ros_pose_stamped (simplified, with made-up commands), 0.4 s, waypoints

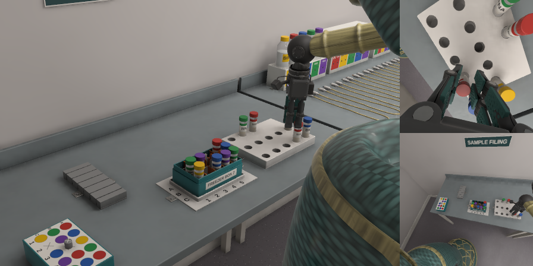R 722 -407 101, -1 1 -100, 85 -53 -1, 27. Base. Camera -213 491 669, 77 -46 -44, -50 -87 3
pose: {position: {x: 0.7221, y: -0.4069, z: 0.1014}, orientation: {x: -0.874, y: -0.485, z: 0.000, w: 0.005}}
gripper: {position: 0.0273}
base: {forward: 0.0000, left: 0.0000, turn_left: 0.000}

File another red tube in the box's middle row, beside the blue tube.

pose: {position: {x: 0.7224, y: -0.4073, z: 0.1103}, orientation: {x: -0.875, y: -0.484, z: 0.001, w: 0.000}}
gripper: {position: 0.0215}
base: {forward: -0.0001, left: 0.0000, turn_left: 0.000}
